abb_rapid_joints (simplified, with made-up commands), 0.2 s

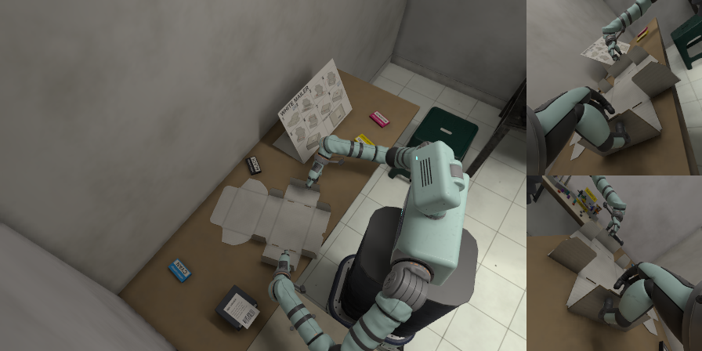R joints 17 31 -7 96 106 -88 -35, 447 -187 58, 9 30 -95, 27 91 31, 12, tips 16 22 90, 14 58 92, 5 36 62. L joints 24 54 -34 101 111 -53 -40, 438 178 58, 10 -29 -95, -32 90 -30, 12, tips 17 -22 90, 14 -57 92, 5 -37 62. Torso joints 285. Base. Camera 260 633 1542, 24 -46 -86, -93 -36 -6
T_ROB_R: MoveAbsJ [17.4,31.1,-6.8,96.0,105.7,-87.6,-34.7], v10, fine, tool0;
T_ROB_R: g_MoveTo 12.3;
T_ROB_R: Set_thumb [16.3,22.3,90.0];
T_ROB_R: Set_index [14.4,57.9,91.6];
T_ROB_R: Set_middle [5.4,36.5,62.0];
T_ROB_L: MoveAbsJ [24.0,53.9,-33.6,101.0,110.6,-53.1,-40.0], v10, fine, tool0;
T_ROB_L: g_MoveTo 11.9;
T_ROB_L: Set_thumb [16.6,-22.5,90.0];
T_ROB_L: Set_index [14.2,-57.5,91.8];
T_ROB_L: Set_middle [5.3,-36.5,62.0];
Set_torso [284.8];
Set_base [0.0,0.0,0.0];

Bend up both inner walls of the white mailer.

T_ROB_R: MoveAbsJ [17.2,31.2,-6.8,96.3,105.6,-87.6,-34.4], v10, fine, tool0;
T_ROB_R: g_MoveTo 15.5;
T_ROB_R: Set_thumb [16.4,19.6,93.2];
T_ROB_R: Set_index [14.0,57.9,91.1];
T_ROB_R: Set_middle [5.3,36.7,61.8];
T_ROB_L: MoveAbsJ [23.7,54.0,-33.5,101.3,110.3,-52.8,-40.0], v10, fine, tool0;
T_ROB_L: g_MoveTo 15.3;
T_ROB_L: Set_thumb [16.3,-19.7,92.3];
T_ROB_L: Set_index [14.2,-57.6,91.9];
T_ROB_L: Set_middle [5.3,-36.8,61.9];
Set_base [0.1,0.0,0.0];
